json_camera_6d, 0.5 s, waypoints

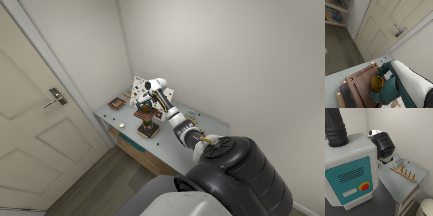R -120 8 807, 1 69 72, -100 -3 4, 52, tips 15 13 124, 24 80 125, 6 80 125, -10 40 66, -21 39 60. Base. Head -41 46. Camera 1559, 0 -69 -72
{"arm": {"position": [-0.120, 0.008, 0.807], "rotation": [-0.052, 0.724, -0.688, -0.999, -0.029, 0.045], "gripper": 0.052, "thumb": [0.015, 0.013, 0.124], "index": [0.024, 0.080, 0.125], "middle": [0.006, 0.080, 0.125], "ring": [-0.010, 0.040, 0.066], "little": [-0.021, 0.039, 0.060]}, "base": [0.000, 0.000, 0.000], "head": [-0.718, 0.802]}

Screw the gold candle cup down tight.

{"arm": {"position": [-0.121, 0.006, 0.807], "rotation": [0.640, 0.552, -0.534, -0.768, 0.461, -0.444], "gripper": 0.052, "thumb": [0.015, 0.014, 0.124], "index": [0.023, 0.080, 0.125], "middle": [0.006, 0.080, 0.125], "ring": [-0.010, 0.040, 0.065], "little": [-0.022, 0.039, 0.060]}, "base": [0.000, 0.000, 0.000], "head": [-0.718, 0.802]}
